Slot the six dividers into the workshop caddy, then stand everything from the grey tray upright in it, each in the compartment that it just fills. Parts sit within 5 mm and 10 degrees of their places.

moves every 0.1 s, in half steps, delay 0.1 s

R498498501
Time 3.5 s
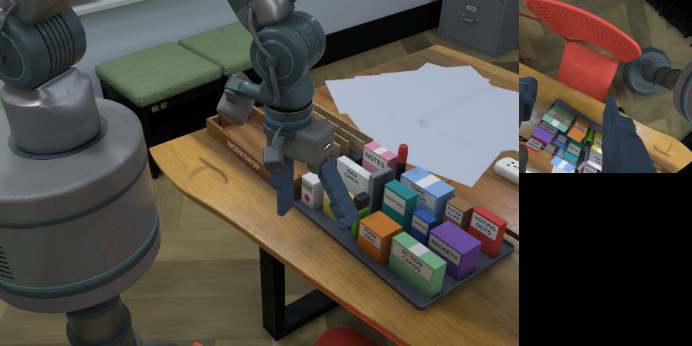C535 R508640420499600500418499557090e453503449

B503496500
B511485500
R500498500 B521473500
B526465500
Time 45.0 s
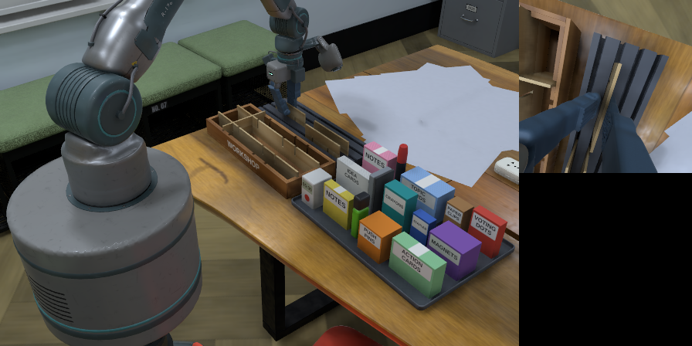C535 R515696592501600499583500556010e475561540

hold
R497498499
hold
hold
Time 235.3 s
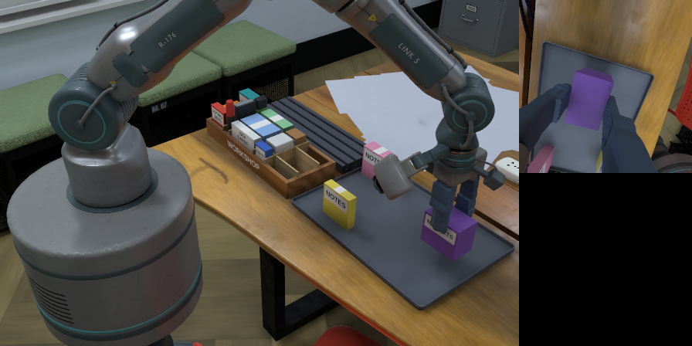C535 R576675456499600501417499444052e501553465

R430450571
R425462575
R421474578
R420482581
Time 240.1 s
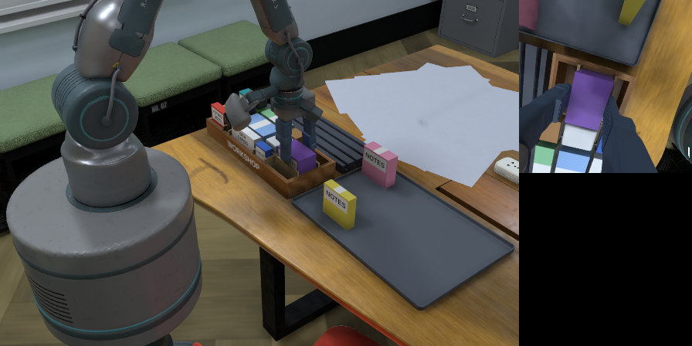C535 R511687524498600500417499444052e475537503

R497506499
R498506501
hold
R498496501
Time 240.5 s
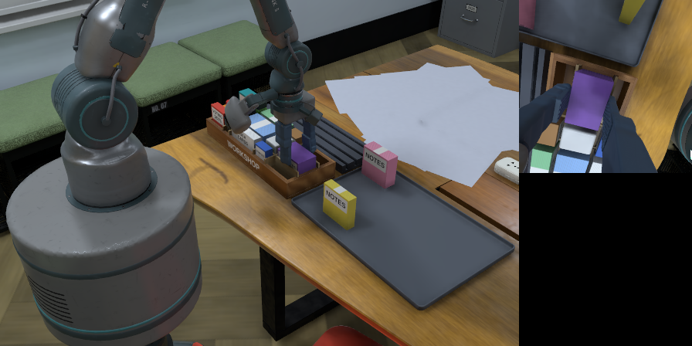C535 R511688524499600500417499444052e476537503

hold
hold
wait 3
R497498499500500500510
R497498499500500500506
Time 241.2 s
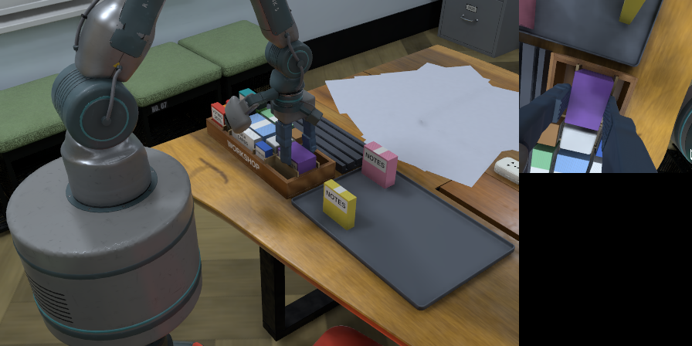C535 R511688524498600500417499444052e476537503

hold
hold
hold
hold
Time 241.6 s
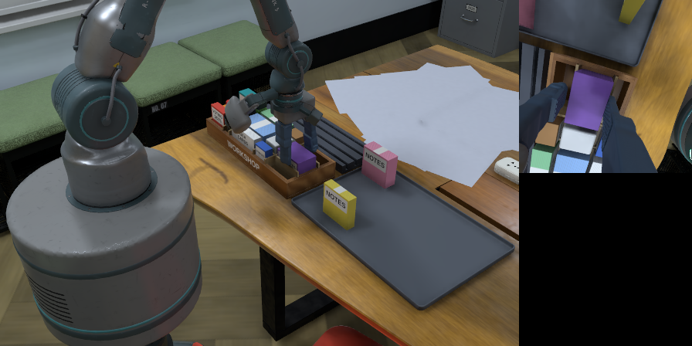C535 R511688524498600500417499444058e476537503

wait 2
R497486499
R497472497
R501454491
R505444483
R515444471
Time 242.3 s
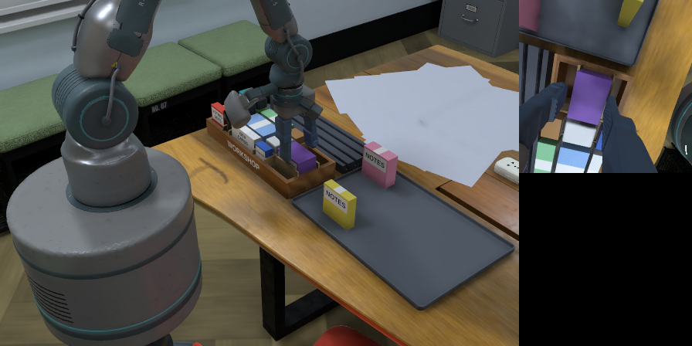C535 R511683523498600500417499444058e473534501

R525454457
R538472438
R547490422500500500475
R552508412
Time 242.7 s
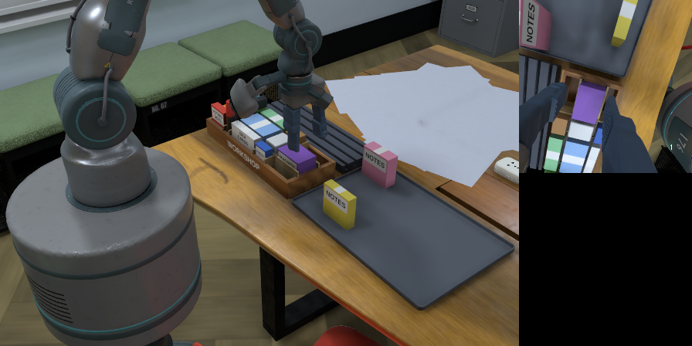C535 R516674515498600500417499444058e469530493

R555518409
R553524409
R551524415
R538518434497500497500
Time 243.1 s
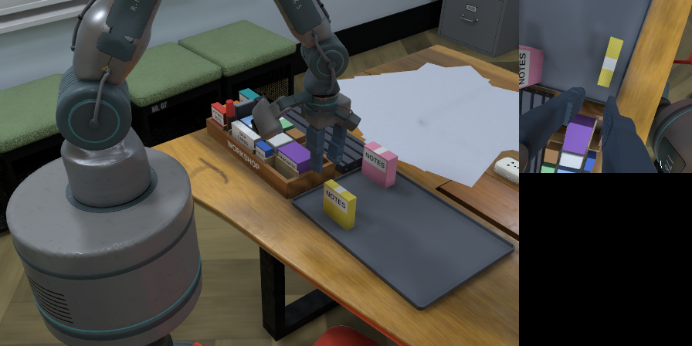C535 R527677497498600501417499444033e477533485

R527510455
R511504477
hold
hold
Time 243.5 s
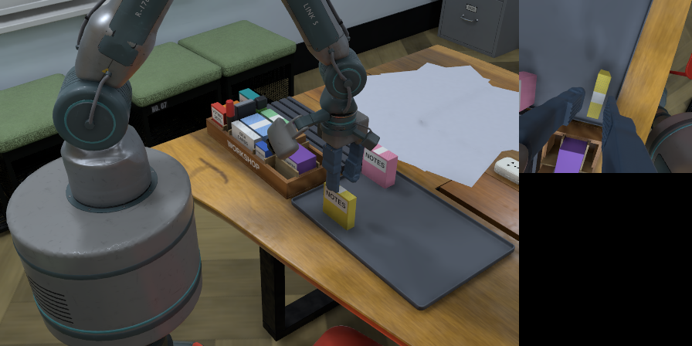C535 R534680487498600501417499444033e482536481

hold
R498512501
R498524501
R501530502
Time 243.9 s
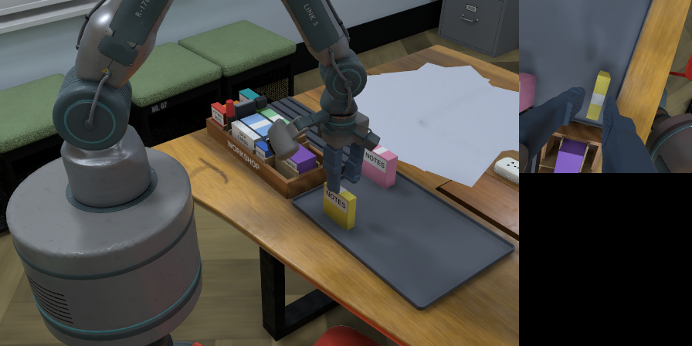C535 R534681487499600500417499444033e483537481

R501522504
R501510502
R498502501
hold
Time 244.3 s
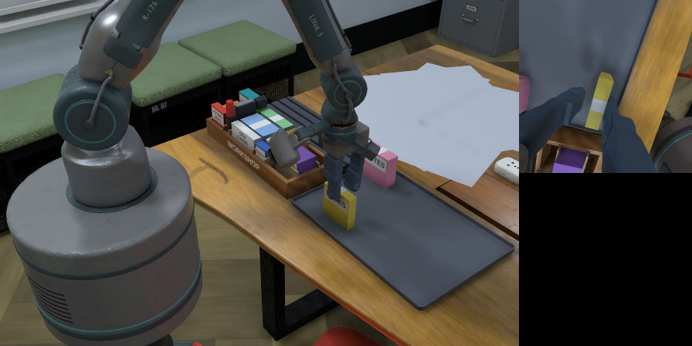C535 R534686488499600500417499444033e487540482

R497498499500502500485
hold
hold
hold
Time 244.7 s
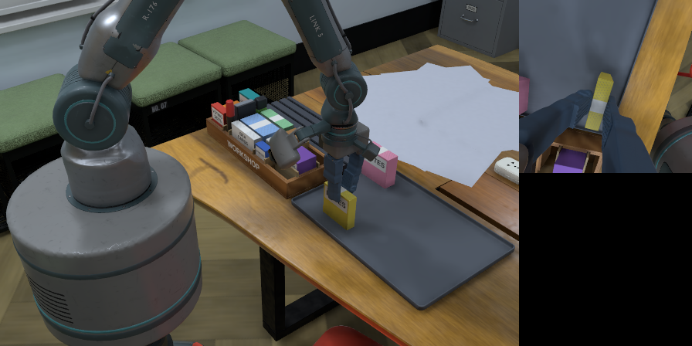C535 R534686488499600500417499444020e487540482

R498496501502500499496
hold
hold
R497498499
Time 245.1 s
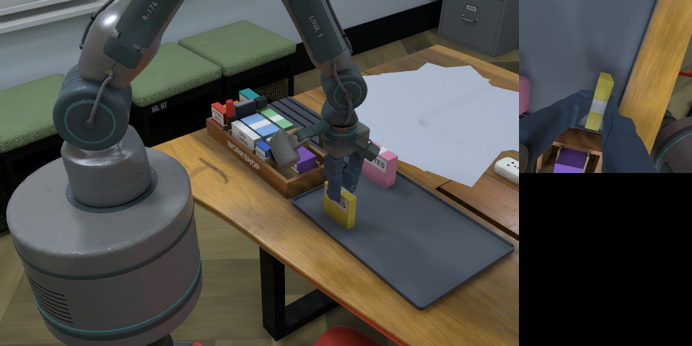C535 R535686488499600501417499444020e487540481

hold
R496488499
R496472501
R490448508
R481426519
R466418535
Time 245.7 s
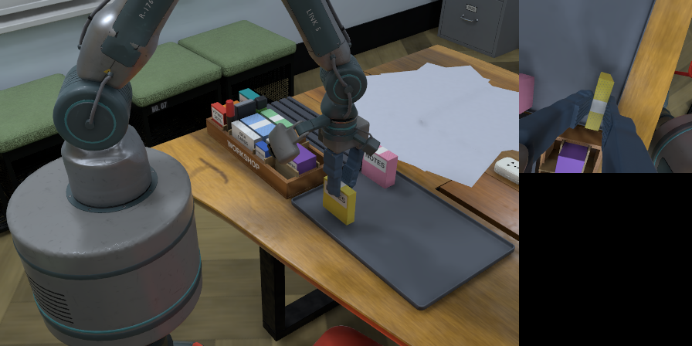C535 R533680489499600501417499444020e479535481

R450426551
R436444567
R429458576499498503500
R423474582
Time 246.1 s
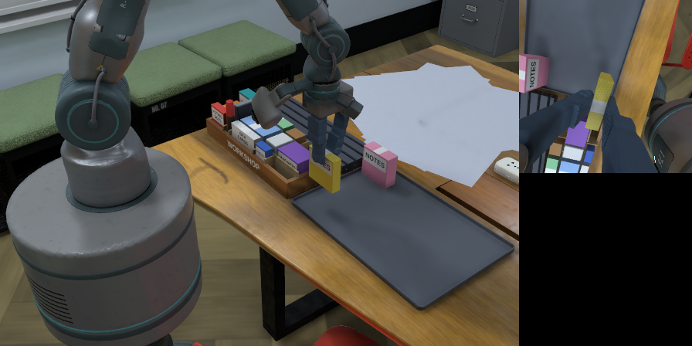C535 R523666500499600500417499444020e464527485

R421488585
R427502576
R441516561
R459528542
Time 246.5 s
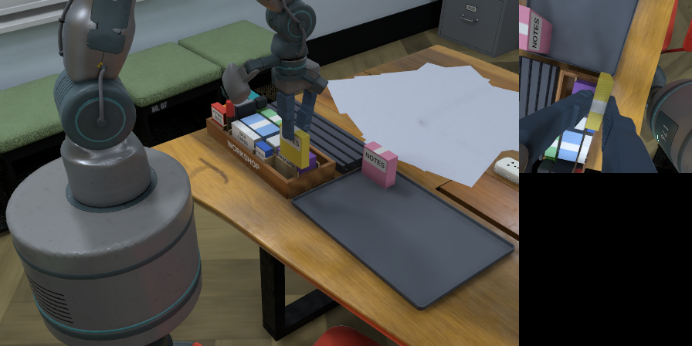C535 R510664514499600499417498444020e457525489

R478534522
R491528510
R494514502
hold
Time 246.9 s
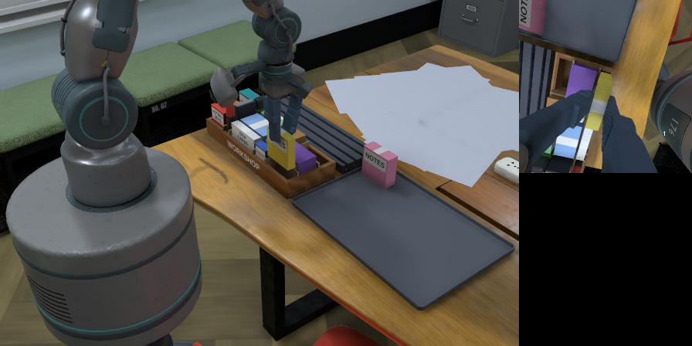C535 R505671520498600499417498444020e460527494

hold
hold
R500500500
R499502498
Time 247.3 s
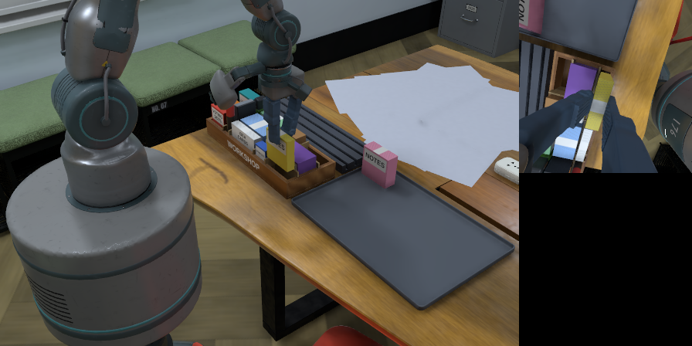C535 R505671520498600500417498444020e460527494

R499506496
R499508496
R497508499
R498506501
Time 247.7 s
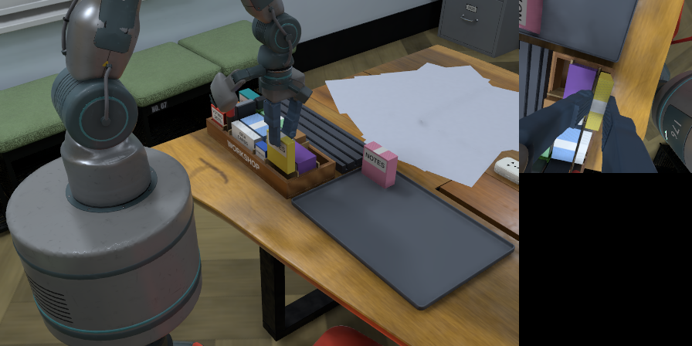C535 R505673520498600500417498444020e462528494

R497506503
R499506503
R499506503
R498508501
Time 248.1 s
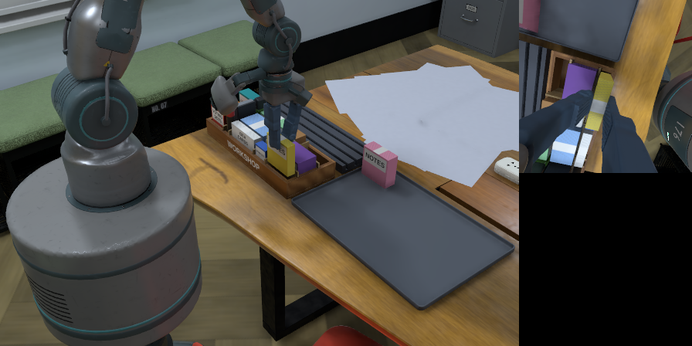C535 R505675520498600499417498444020e463529496

R497508499
R497510497
R497508497
R497510499
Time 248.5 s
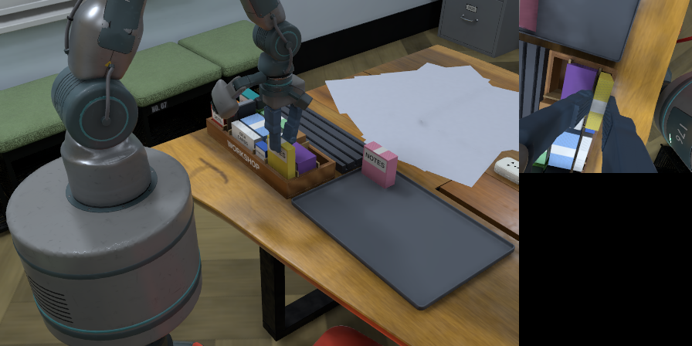C535 R505677520498600500417498444020e465530497

R498508501
R498510501
R497510499
R497510499
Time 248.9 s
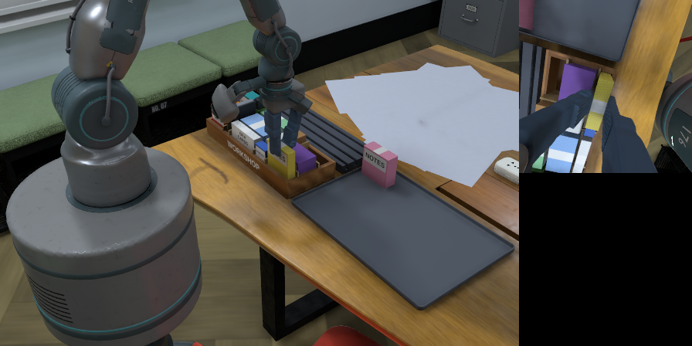C535 R505680520498600499417498444020e467531498

R497508499
R498508501
R497510499
R497510499
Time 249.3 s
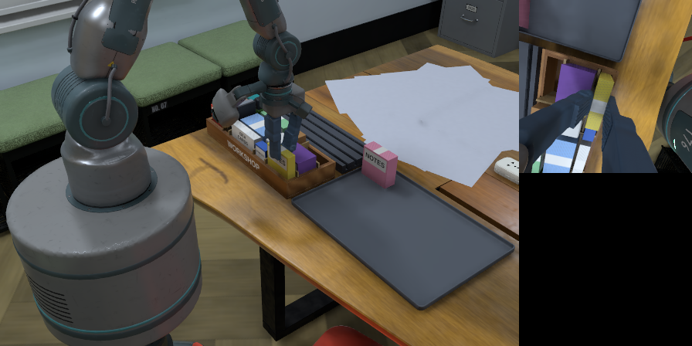C535 R505682520498600500417498444020e469532499

R497510499
R498508501
R498506501
hold
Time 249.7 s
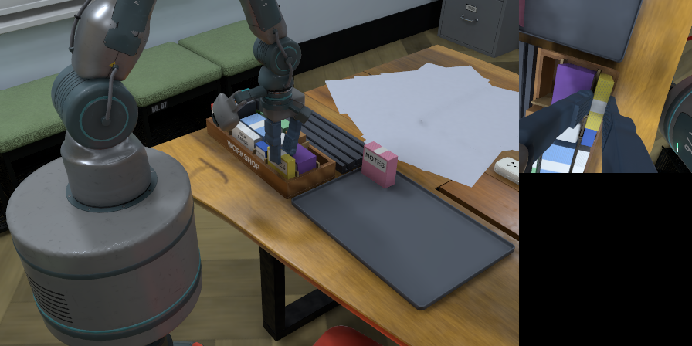C535 R505684520498600500417498444020e471533500

hold
hold
R497498499500502500510
R497498499500500500506
R497498499500500500500
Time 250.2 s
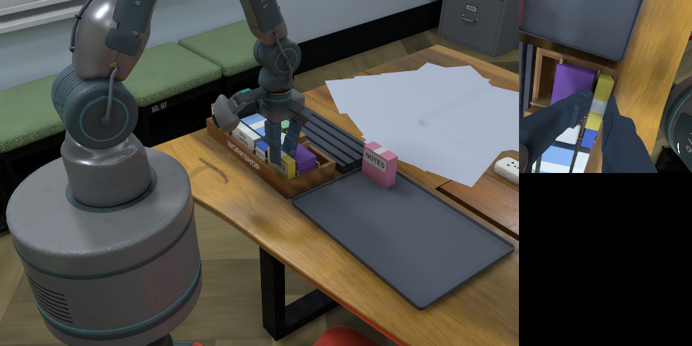C535 R505685520498600500417498444020e471534500

hold
hold
hold
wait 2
R497486499
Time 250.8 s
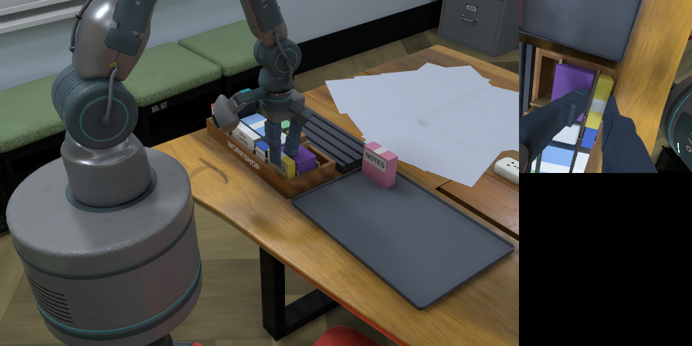C535 R505685520498600500417498444026e471534500

R497472499
R499462498
R506462498
R525472500
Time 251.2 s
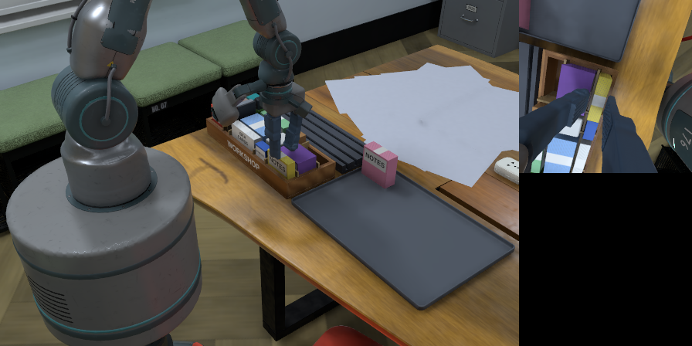C535 R505680520498600500417498444026e468531498

R549484502
R577496503
R597502504500500500517
R607504503
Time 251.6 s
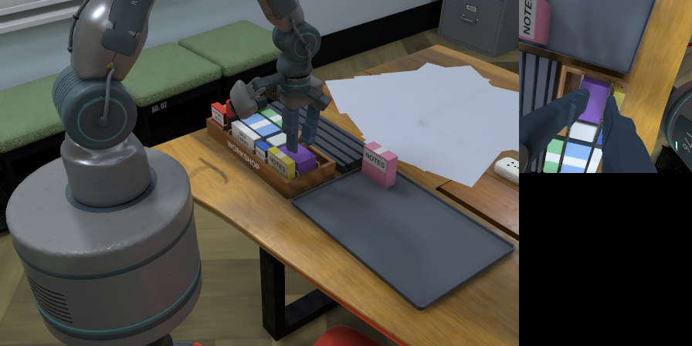C535 R517677520498600500417498444026e470532497

R609506502501500497500
R607504503
R605504504
R605504504
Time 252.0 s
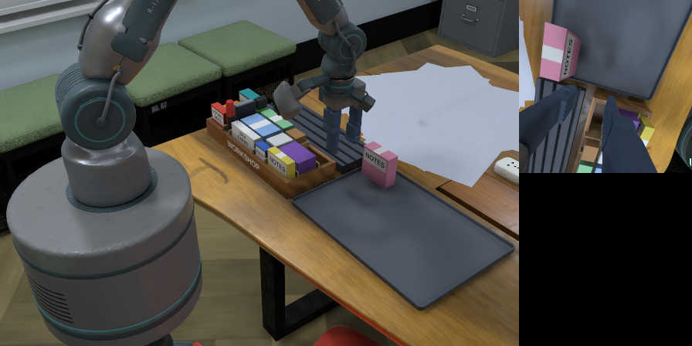C535 R539679521498600500417498444043e483540498

R601506503
R577502503
R549500502
R523498500
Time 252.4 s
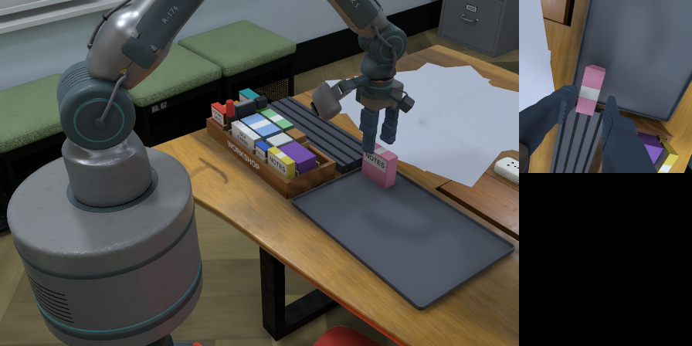C535 R558680522498600500417498444043e493549499

R506498500
hold
hold
R498510501499500498500
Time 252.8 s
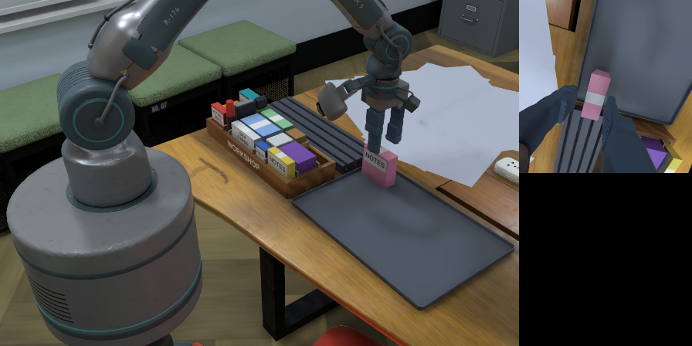C535 R560681522498600500417499444043e495551499

R498524501
R498528501
R501522502
R501510502
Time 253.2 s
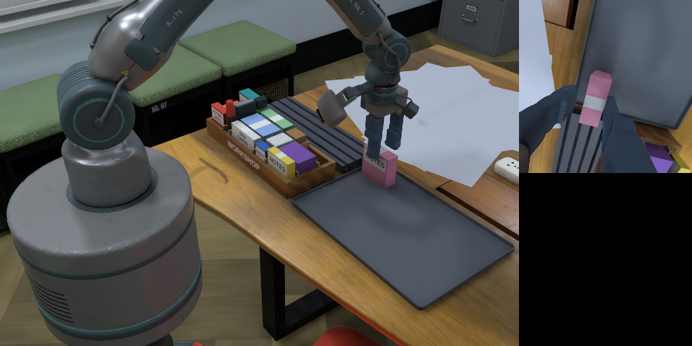C535 R560685522499600500417499444043e497553499

hold
hold
R497496499500500500484
hold
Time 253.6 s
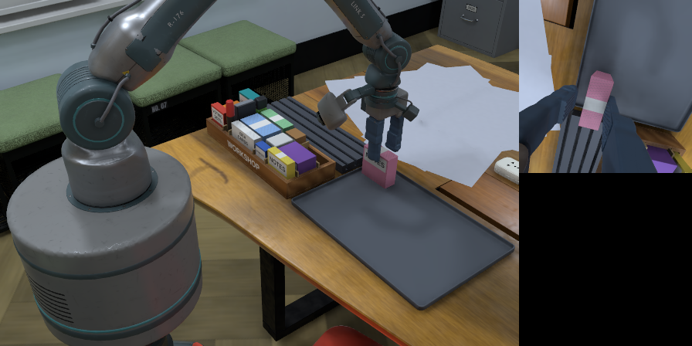C535 R560686523499600500417499444043e498554500

hold
hold
hold
R497498499502500499496
hold
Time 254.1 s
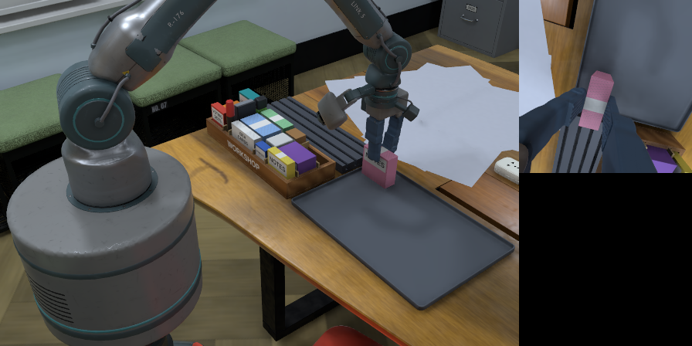C535 R561686523499600500417499444030e498554500

hold
R498498501
R496490501
R492476503
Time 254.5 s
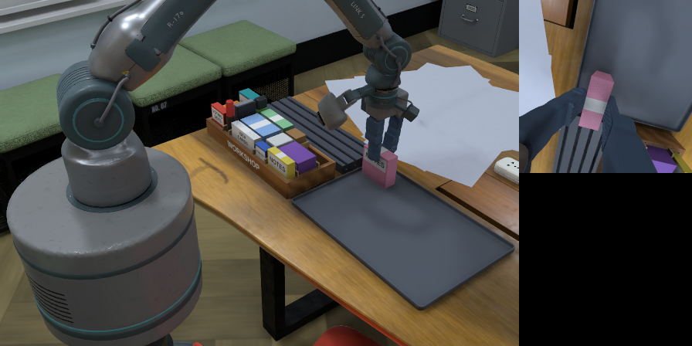C535 R561686522499600500417499444030e498554500

R480456505
R460444508
R436440516
R414448521
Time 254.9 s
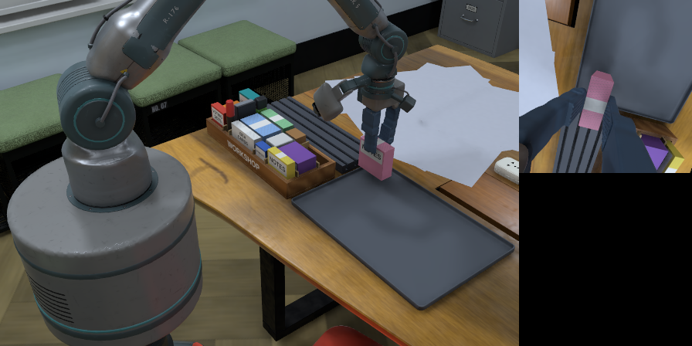C535 R557680523499600501417500444030e493548499

R399458527
R393468527499500503500
R399476527
R411484523
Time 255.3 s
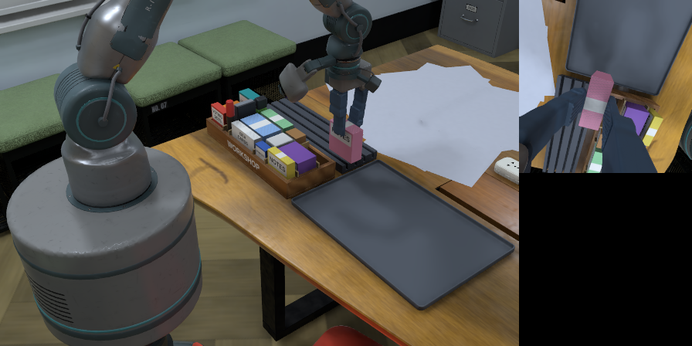C535 R538671528499600500417500444030e479538499

R430496518
R455506511
R477510506
R490504501
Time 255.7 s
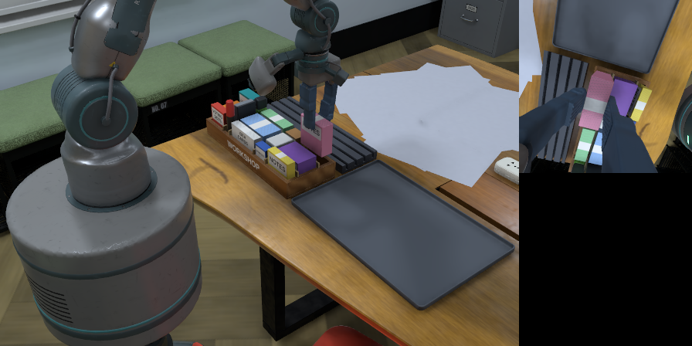C535 R524670532499600500417499444030e471533501

hold
hold
hold
R499498498
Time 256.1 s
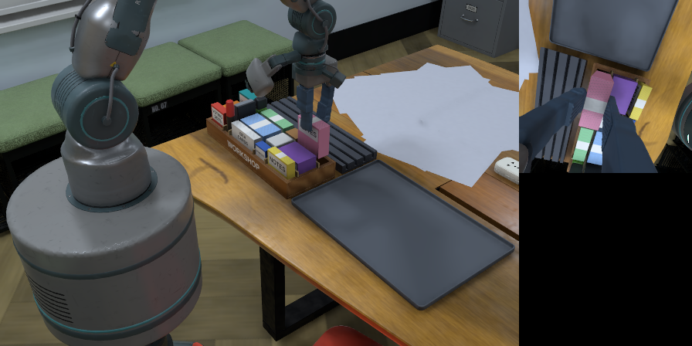C535 R523671532498600500417498444030e471534501

R501502497
R501506497
R500508500
R498508501
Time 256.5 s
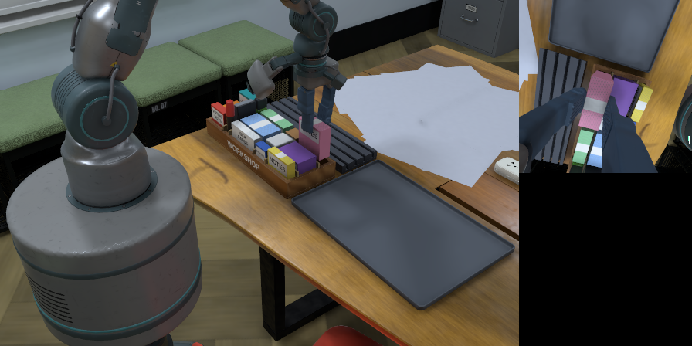C535 R524672532498600500417498444030e472534501

R496506499
R494506500
R494504500
R494506500
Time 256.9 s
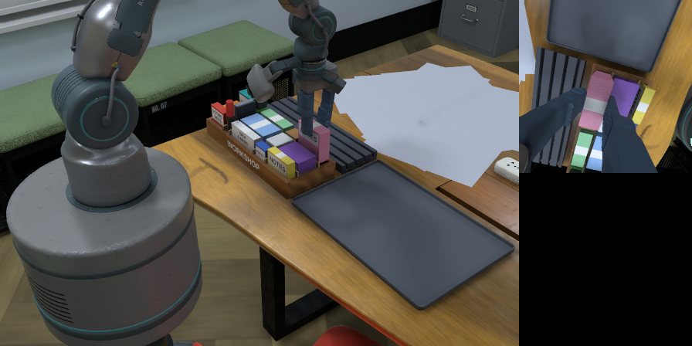C535 R523674532498600500417498444030e473535502

R496508499
R498508501
R500508500
R500508500
